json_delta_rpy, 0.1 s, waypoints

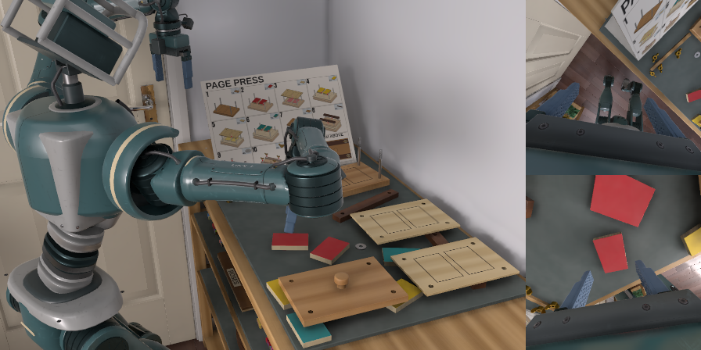R 337 -295 78, -12 15 -98, -78 -63 0, 72. L 389 150 310, 0 0 -100, 0 -100 0, 110. Base. Camera -485 -1026 708, 64 63 -43, 69 -72 -4

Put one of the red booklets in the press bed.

{"right": {"position": {"x": 0.7, "y": 0.1, "z": -2.9}, "rotation": {"roll": 0.0, "pitch": 0.2, "yaw": 0.2}}, "left": {"position": {"x": -0.3, "y": -0.2, "z": 0.1}}, "base": {"forward": 0.2, "left": -0.1, "turn_left": 0.0}}
